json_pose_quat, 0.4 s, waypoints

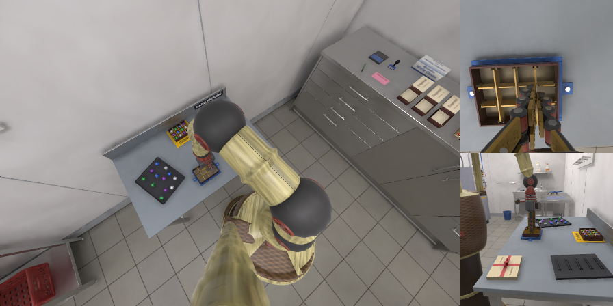R 263 401 56, -1 -1 -100, 76 -65 0, 1. Base. Camera 30 212 999, 35 8 -93, 24 -97 0
{"arm": {"position": [0.263, 0.401, 0.056], "rotation": [0.003, 0.908, 0.419, -0.004], "gripper": 0.001}, "base": [0.000, 0.000, 0.000]}

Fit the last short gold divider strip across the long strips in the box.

{"arm": {"position": [0.264, 0.401, 0.053], "rotation": [0.003, 0.908, 0.419, -0.005], "gripper": 0.000}}
